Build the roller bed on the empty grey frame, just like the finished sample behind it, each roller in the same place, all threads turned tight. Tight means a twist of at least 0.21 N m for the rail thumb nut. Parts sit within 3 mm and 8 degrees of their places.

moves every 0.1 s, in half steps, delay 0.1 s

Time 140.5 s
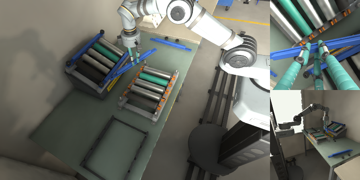C553 R480656419500600501465501406025e532571395

hold
hold
R496508493500492500500
R494520486500482500500
R490532476500472500500
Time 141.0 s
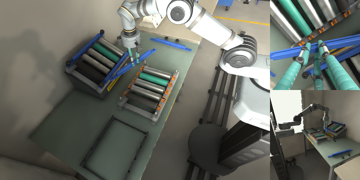C553 R479657418500600500469500405025e532572395

R487540473500466500500
R486540472500464500500
R489536474500468500500
R492526480500476500500
R494516489499486501500
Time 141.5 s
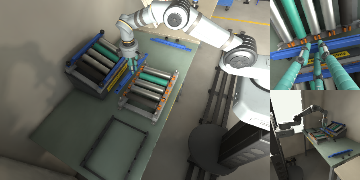C553 R476667411500600501499501400025e529575391

R497506494499494501500
hold
hold
hold
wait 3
R501502499
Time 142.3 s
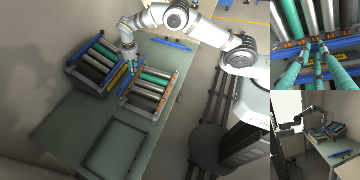C553 R476669410500600500503500400025e528576391

R501506499
R503506497
R503508497
R503508497
R503508497
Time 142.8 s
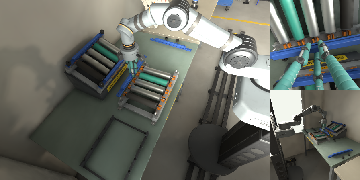C553 R476670410500600500503500400025e528576391

R500506497
R501508496
R503508497
R503508497
R503508497500498500500
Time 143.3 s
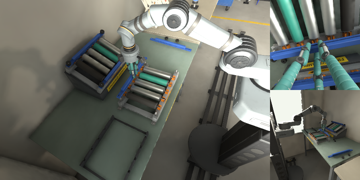C553 R477673409500600500503500400025e528576390

R501508499
R500510500
R500510500
R500510500
R500510500
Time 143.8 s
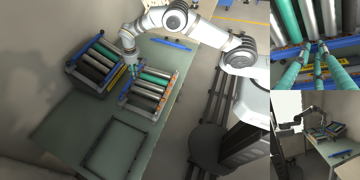C553 R477676409500600500504500400025e528577390

R500510500
R500508500
R500508500
R500510500
R500510500
